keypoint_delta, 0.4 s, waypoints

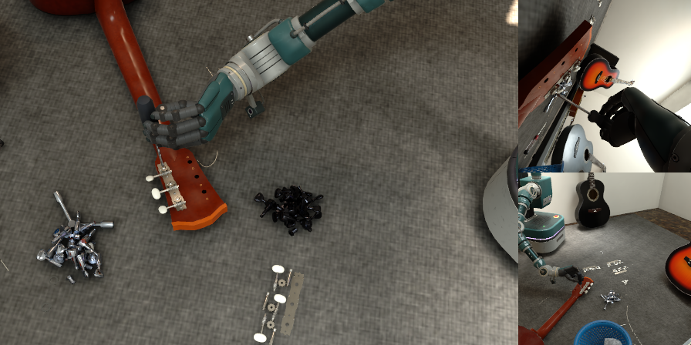R -99 859 523, -98 12 -15, 12 -18 -98, 19, tips 4 28 123, 21 61 125, 4 63 126, -13 64 123, -28 60 109. Camera 1004, 7 88 46, 100 -8 0

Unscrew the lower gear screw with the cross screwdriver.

R496505528511492425519497458t506523493i499489496m501494497r500495499l500500500
